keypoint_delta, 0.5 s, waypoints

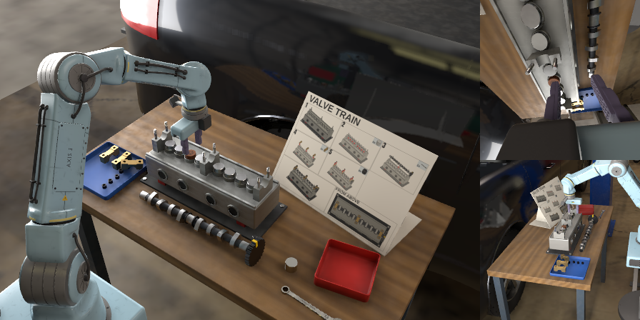R -120 811 1053, 1 100 0, -58 0 -82, 44. Base. Camera 1030, 0 64 77, 100 0 0

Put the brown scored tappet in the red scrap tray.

R484558573499501501499501501 B500501500
